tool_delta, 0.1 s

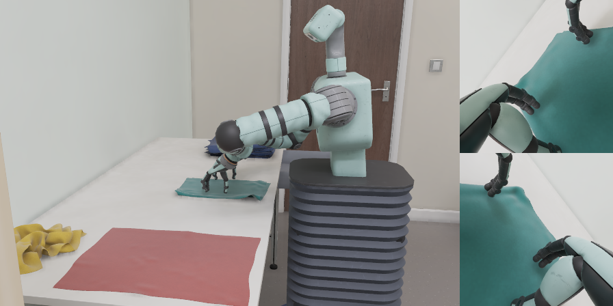R -21 533 1658, 0 100 0, -100 0 -2, 59, tips 13 3 104, 18 75 105, 3 75 105. L -51 533 1501, 0 100 0, 94 0 -33, 58, tips 13 -4 104, 18 -75 105, 3 -75 105. Base. Camera 1359, 0 25 97, 100 0 0

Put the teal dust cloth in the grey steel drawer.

R501499510500500500501t500500500i500501500m500500500 L500499510500500500501t500500500i500500500m500500500 B500500500
